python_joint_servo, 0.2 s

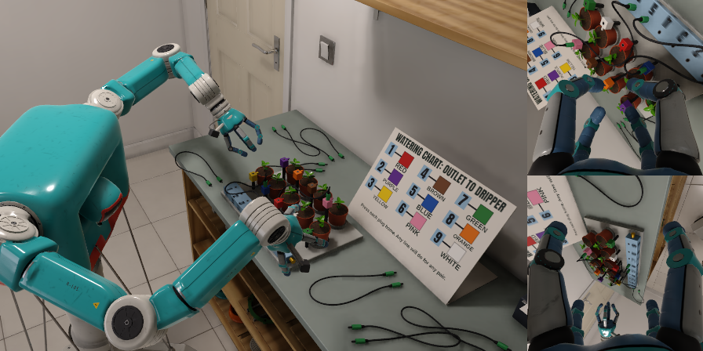R joints 70 38 -26 75 83 -86 -127, 604 -139 247, 24 60 -76, -96 24 -12, 126, tips 0 -73 123, 72 0 123, 0 72 123, -72 0 123. L joints 63 85 -47 132 70 -63 93, 474 273 220, 63 -22 -74, -74 -47 -49, 40, tips 0 27 123, 26 0 123, 0 -27 123, -27 0 123. Torso joints 414. Base. Camera 603 -938 1003, -6 81 -59, 100 8 0
right.servo_j([1.219, 0.658, -0.462, 1.311, 1.449, -1.507, -2.218])
right.gripper.move(0.126)
right.move_thumb(0.000, -0.073, 0.123)
right.move_index(0.072, 0.000, 0.123)
right.move_middle(0.000, 0.072, 0.123)
right.move_ring(-0.072, 0.000, 0.123)
left.servo_j([1.094, 1.483, -0.826, 2.295, 1.216, -1.104, 1.619])
left.gripper.move(0.040)
left.move_thumb(0.000, 0.027, 0.123)
left.move_index(0.026, 0.000, 0.123)
left.move_middle(0.000, -0.027, 0.123)
left.move_ring(-0.027, 0.000, 0.123)
torso.move(0.414)
base.move(0.000, 0.000, 0.000)

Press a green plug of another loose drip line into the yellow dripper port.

right.servo_j([1.219, 0.658, -0.461, 1.311, 1.448, -1.505, -2.219])
left.servo_j([0.845, 1.759, -0.762, 2.404, 1.343, -0.777, 1.803])
left.move_index(0.027, 0.000, 0.123)
